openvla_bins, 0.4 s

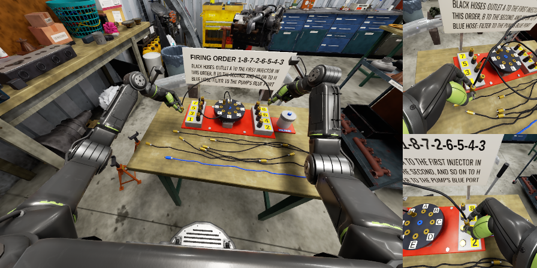R 333 -158 644, -51 47 72, 49 -53 69, 2, tips 15 34 124, 16 57 126, 7 45 63, -10 43 56, -22 42 51. L -98 -121 648, 61 71 36, -17 56 -81, 2, tips 14 -34 124, 16 -57 126, 6 -45 62, -11 -43 56, -22 -42 51. Base. Head 3 49. Camera 569, -1 -65 -76

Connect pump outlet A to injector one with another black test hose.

125 128 125 128 128 128 0 128 128 128 128 128 128 128 128 128 128 128 128 128 128 128 125 129 126 129 128 128 0 128 128 128 128 128 128 128 128 128 128 128 128 128 128 128 127 129 128 128 128
